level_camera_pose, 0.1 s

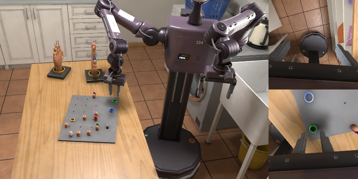R -58 879 1158, 0 100 0, -98 0 18, 32. L 371 645 876, 0 100 0, -99 0 11, 110. Base. Camera 1829, 3 59 81, 100 -6 0
R486720540500600500402500518032 L593661469500600500401500511110 B500500500

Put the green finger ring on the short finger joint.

R486722540
